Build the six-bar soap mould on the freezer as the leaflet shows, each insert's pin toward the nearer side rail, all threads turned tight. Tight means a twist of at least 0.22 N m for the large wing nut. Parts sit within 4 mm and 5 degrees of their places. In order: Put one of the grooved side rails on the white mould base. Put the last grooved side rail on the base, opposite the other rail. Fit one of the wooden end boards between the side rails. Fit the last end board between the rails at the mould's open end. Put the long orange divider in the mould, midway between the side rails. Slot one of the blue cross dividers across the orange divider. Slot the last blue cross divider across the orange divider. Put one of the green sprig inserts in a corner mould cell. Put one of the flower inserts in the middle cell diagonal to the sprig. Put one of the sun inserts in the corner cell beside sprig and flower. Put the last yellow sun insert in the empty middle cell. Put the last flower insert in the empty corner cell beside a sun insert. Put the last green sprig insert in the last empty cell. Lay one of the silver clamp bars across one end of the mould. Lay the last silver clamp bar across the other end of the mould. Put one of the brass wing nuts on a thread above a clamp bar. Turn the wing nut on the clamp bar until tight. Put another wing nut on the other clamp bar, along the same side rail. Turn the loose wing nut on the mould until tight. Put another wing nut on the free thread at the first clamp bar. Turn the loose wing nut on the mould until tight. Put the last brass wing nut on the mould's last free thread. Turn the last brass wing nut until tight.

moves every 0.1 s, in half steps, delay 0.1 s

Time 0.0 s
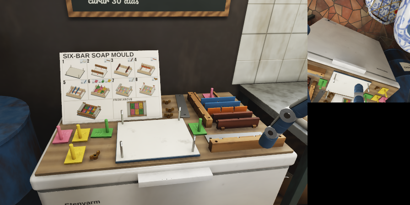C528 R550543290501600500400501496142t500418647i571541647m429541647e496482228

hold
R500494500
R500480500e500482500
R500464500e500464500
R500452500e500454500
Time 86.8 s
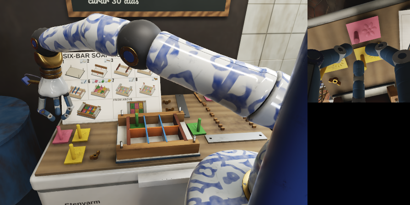C528 R416593401489599508560501580023t500481647i517510646m483509646e493524355

R500506500
hold
hold
R500508500
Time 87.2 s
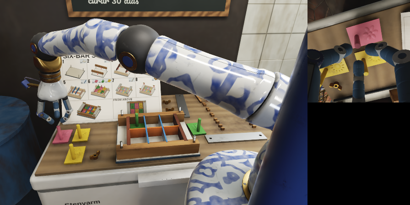C528 R416594401488599508561501579023t500481647i517510646m483509646e493524355

R498520499
R498534499
R498542499t500503500i498499500m502499500
R500536500501500503500t500505500i496498500m504498500
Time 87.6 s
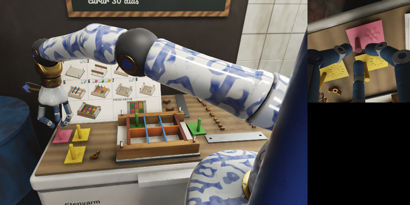C528 R416601401488599508561501580022t500481647i517510646m484509646e492526355

R500526500t500505500i496498500
R500512500t500505500i496498500m504498500
Rt500505500i496497500m504498500
Ri496497500m504498500
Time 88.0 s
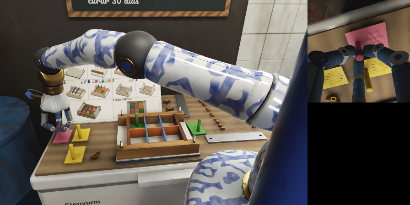C528 R416605401487599508561501579011t500488647i512507647m488507646e492527355

Rt500505498i494496497m505497497
Rt500512493i485491490m514492491
Rt500516490i480488485m519489486
Rt500513492i483490488m516491489
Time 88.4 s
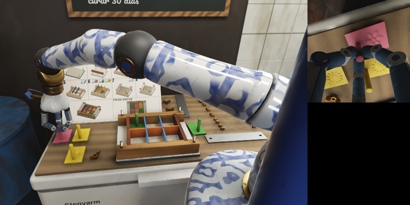C528 R416605401487599508561501580006t500490646i510506646m490506645e492526355

Rt500511493i484491489m514492490
R501498498t500513492i483490488m516491489
R501492498t500514492i482489487m517490489
R500486500t500516491i480488485m519489487
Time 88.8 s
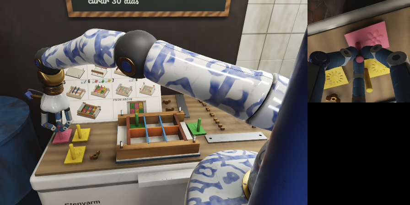C528 R416604401487599508561502580006t500490645i510506646m491505645e492526355

R500480500t500517490i479487484m520489486
R502474501
R503468499
R505462499
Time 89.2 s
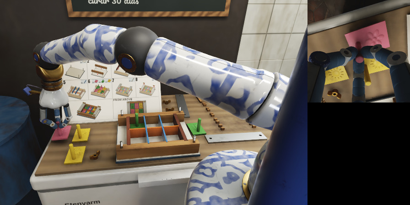C528 R416599401487599508561502580006t500490645i510506645m491505645e493524354

R518448497
R535434496
R561434492t500518489i477487483m522488484
R586446489t500520487i474485480m524486481
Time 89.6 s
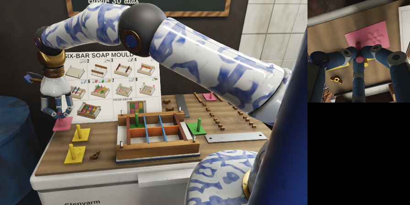C528 R423587400487599508561502580006t500490645i510506645m491505645e498508351

R604464486499500497500t500523485i472483476m527485478e559394461
R614478485t500524484i471483475m528484477e564406464
R619486485i470482474m529484476e570418470
R623488486
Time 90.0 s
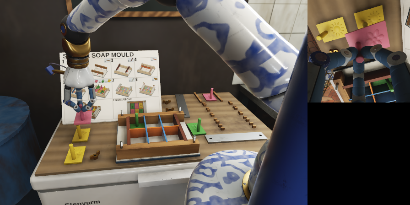C528 R446581397487599508561502579005t500490645i510506645m491505645e512487343

R621488485
R621488485
R621490485
R622490487
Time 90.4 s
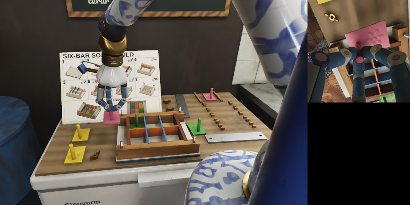C528 R472579393487599508561502579005t500490645i510506645m491505645e529474338

R620492486
R613498487
R599512490m528484477
R581528493
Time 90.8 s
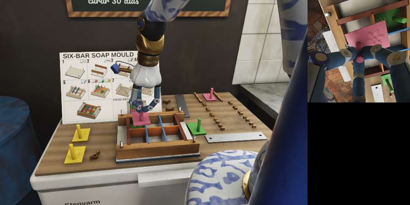C528 R496579390487599508561502580005t500490645i510506645m491505645e545467335

R554540495
R530544497
R513532498t500521486i472484477m525486480
R504520500t500516490i478487484m519489486
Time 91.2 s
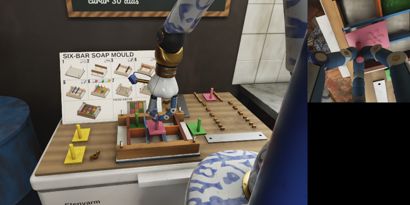C528 R504587389488599508561501579005t500490645i510506645m491505645e545467336

R500512500
R500512500t500517490m520489486
Ri477486483m521489486
hold
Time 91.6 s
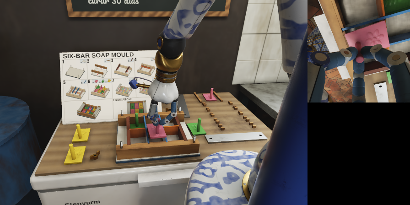C528 R504589389488599508561501579006t500490645i510506645m491505645e543468338

hold
R497504501499508497500
R496508500499514495500
R496508500
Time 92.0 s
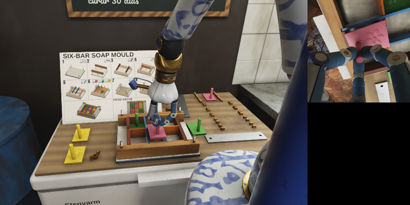C528 R504590389490599508565500576006t500490645i510506645m491505645e541469338

R498508499
R500510500500502500500
R500512500
R500516500
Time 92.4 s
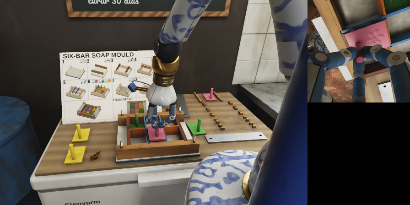C528 R503592389491599508566500575006t500490645i510506645m491505645e539470339

R500520500
R500524500
R500526500
R500526500
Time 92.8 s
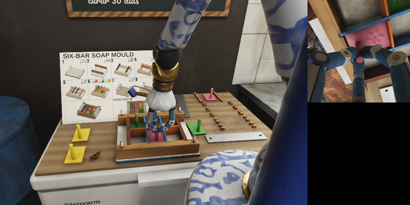C528 R503597389491599508566500575006t500490645i510506645m491505645e536471341

R500524500
R500520500
R500514500
hold
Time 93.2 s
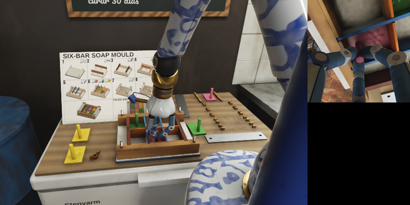C528 R503601389491599508566500575006t500490645i510506645m491505645e534473343

hold
Rt500514492i481489487m517491489
R501500498t500505498i493496497m506497497
Rt500499500i501500500m499500500
R500498500t500499500i501500500m499500500
R500490500t500498500i501501500m499501500
R500478500t500498499i501501499m498501499
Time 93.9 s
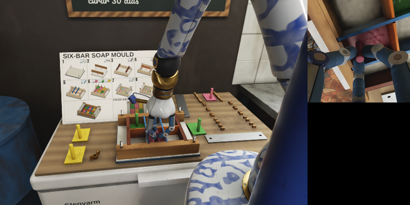C528 R503601389491599508566500575011t500487646i513507646m489506645e534473343

R501468498t500496499i503502499m497502499
R500462500t500499500i501501500m499501500
R488458497t500496501i503502501m497502501
R471458494498502499500t500496501m497502502
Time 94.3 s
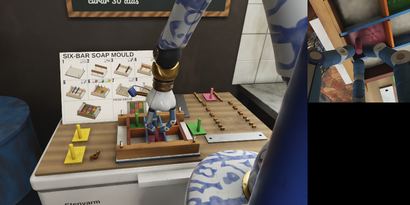C528 R502593389491599508566500575016t500484646i515509646m487508645e539470339

R437472488498506496500t500496501i502501501m497502502
R404490482496508495500m497501501e443520486
R382500475496510495500e424532487
R376502474496510495500i501500500e423538488
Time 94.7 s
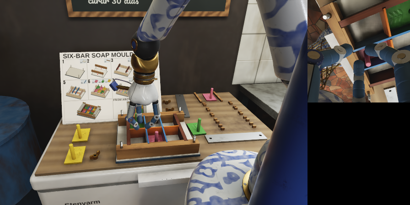C528 R484590386494600506570500571023t500481646i516510647m483510647e529474336

R371502474497510498500e422546490
R371502474497510498500
R371500474497510498500
R375500476497510498500
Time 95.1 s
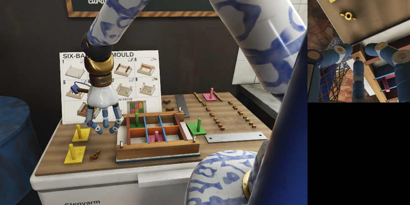C528 R457590380498600504575499566023t500481646i517510647m483510647e512485334

R389504479497510498500
R410508483497508498500
R443516489
R473522495499502502500
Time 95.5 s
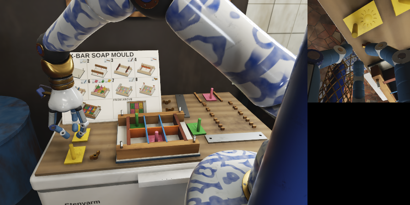C528 R437592376501600501579498562023t500481646i517510647m483510647e500497335

R491516499
hold
hold
hold
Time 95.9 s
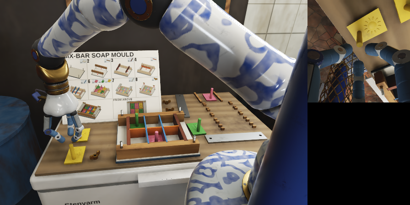C528 R436594376500600501579499561023t500481646i517510647m483510647e499499335

hold
R501510503
R501522503
R499534502
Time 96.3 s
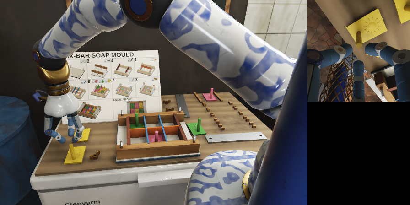C528 R436596376500600501579499561023t500481646i517510647m483510647e499499335

R500540500t500502500i497499500m503499500
R500536500t500505500i496498500m504498500
R500526500i496498500m504498500
R500512500t500505500i495497500m504497500
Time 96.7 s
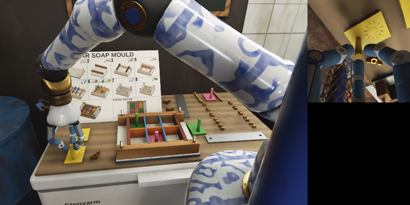C528 R436604376500600501579499561016t500485646i514508647m486508647e497503336

Rt500505500i495497500m504497500
Rm505497500
Rt500506497i491495495m509495495
Rt500512492i484490488m516491489
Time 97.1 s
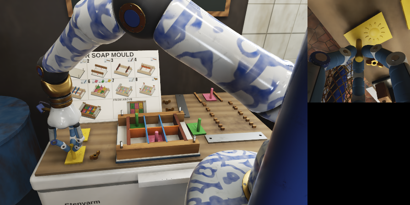C528 R436604376500600501579499561008t500488647i511506647m489506647e497503336

Ri483490488
Rt500511494i486491490m513493491
Rt500514493i482490488m517491489
Rt500516491i479488485m520489486
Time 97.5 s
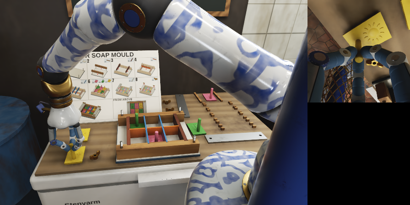C528 R436604376500600501579499561006t500489645i510506646m490505645e497503336

R500494500i479487484
R500486500
R500478500i479487485
R503474499
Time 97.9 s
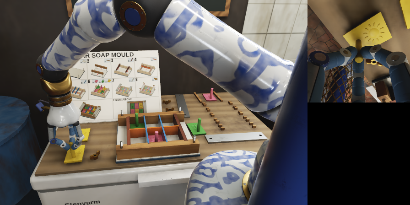C528 R436602376500600501579499561006t500489645i510506646m490505645e497503336

R506474501
R510472506
R526468516
R547464523
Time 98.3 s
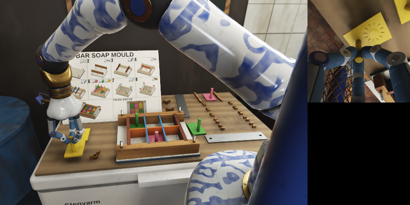C528 R439596378500600501579499561006t500489645i510506646m490505645e500498336

R567466531
R586470536
R601474533t500518489i477486482m522488483
R610476527t500521487i475484479m525486480
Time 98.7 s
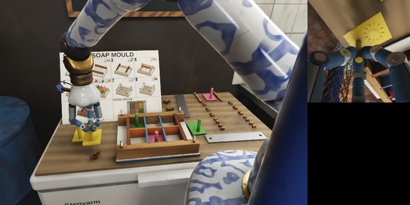C528 R456589384499600501579500561006t500489645i510506646m491505645e511487337

R612478519t500523485i472483476m527485478
R612478512i471482475m528485477
R601484507
R584492504t500523484i471482474
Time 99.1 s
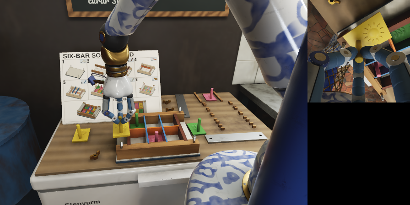C528 R479585387499600501579500561005t500489645i510506645m491505645e525476337

R560504501m528484476
R539512500
R520514502t500518489i476484481m523487483
R506512501t500517490i477485482m521488484
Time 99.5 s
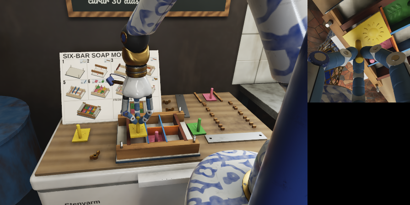C528 R489587387500600501579500561005t500490645i510506646m491505645e529474337

R500512500
R500510500
R500506500
hold
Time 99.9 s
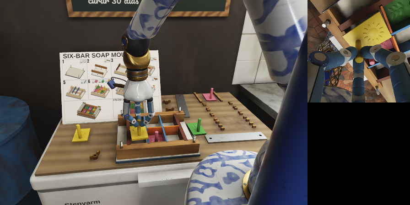C528 R489589387500600501579499561006t500489645i510506646m491505645e528474338

hold
hold
R500504500504508500500
R498508499508514502500i478485483m521489485
R498508499e493502489
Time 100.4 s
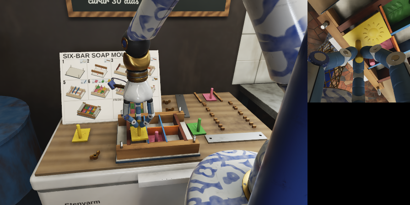C528 R488590387500600504582498557006t500489645i510506646m491505645e528474337

R500506500
R500510500
R500512500
R500516500
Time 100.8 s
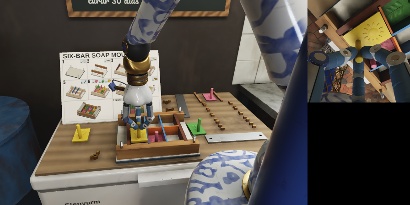C528 R488592387499600505583498556006t500489645i510505646m491505645e526475336

R500520500
R500524500
R500526500
R500526500
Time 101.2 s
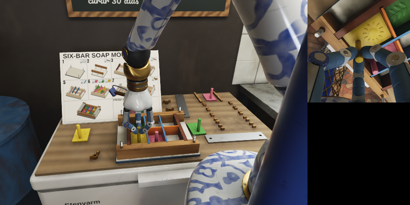C528 R488597387499600505583498556006t500489645i510505646m491505645e523477338

R500526500
R500520500
R500512500
hold
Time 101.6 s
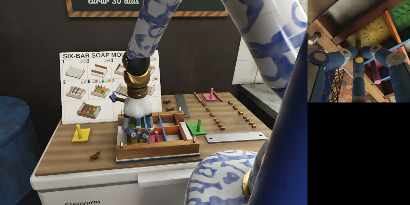C528 R488602388499600505583498556006t500489645i510505646m491505645e521479340

hold
Rt500514492i481488486m517490489
Rt500505498i493496496m506496497
Rt500499500i501500500m499500500
R500498500t500499500i501500500m499501500
R500490500t500498500i501500500m499501500
R502480501t500498499i501501499m499501499
R503468499t500496499i503502499m497502499
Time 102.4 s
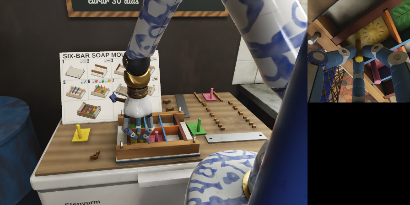C528 R488600388499600505583498556011t500486646i512507646m489506646e522478339

R500460500t500497500
R489458503i503502501m497502501
R475460506t500498501i503502501m497502501
R450474514t500498501m497502501
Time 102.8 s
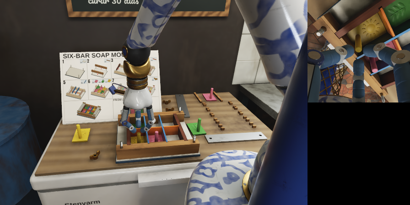C528 R487592388499600505583498556018t500483645i515509646m486508645e525476336

R424490522498498499500t500498501m498501501
R404500528498496499500
R393502531497496501500
R388502531497496501500t500499500
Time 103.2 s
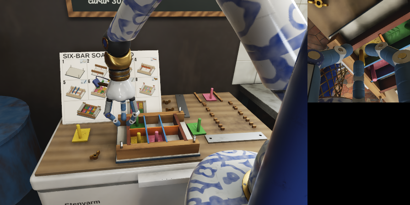C528 R470590393500600504582498558023t500481646i517510646m483510646e514485341

R388502531
R388502531499496502500
R393502531
R408506529499498502500
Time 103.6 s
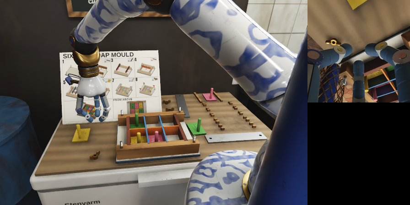C528 R446590399501600502580498560023t500480646i517510646m483510646e501502348

R428510522499498502500
R458516512
R481522505
R495516501
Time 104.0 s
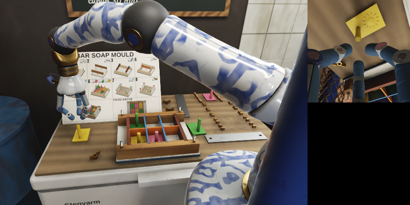C528 R433593403501600501580499561023t500480646i517510646m483510646e496515354

hold
hold
R500498500
R500500500
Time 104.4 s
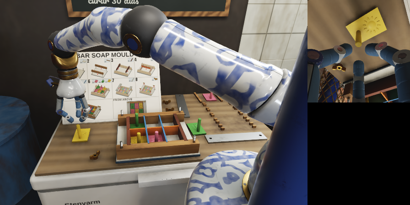C528 R433594403500600501580499561023t500480646i517510646m483510646e496515354

R500508500
R498518499
R497532501
R499540502500498500500t500502500i498499500m502499500
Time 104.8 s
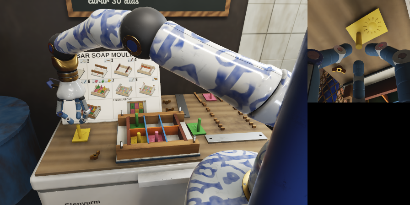C528 R432597403500600501580499561023t500480646i517510646m483510646e496516354

R500536500t500504500i496498500m504498500
R500526500t500504500
R500514500t500504500i496498500m504498500
Rt500504500i496498500m504498500
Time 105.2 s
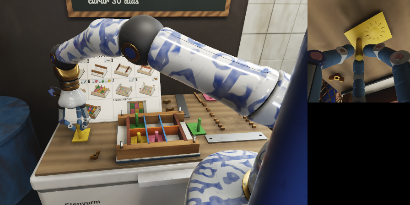C528 R432604403500600501579499561015t500485646i513508646m487508646e495520355

Rt500504500i496498500m504498500
Rt500501500i499499500m501499500
Rt500509495i488493493m511493493
Rt500516490i479488485m520488485
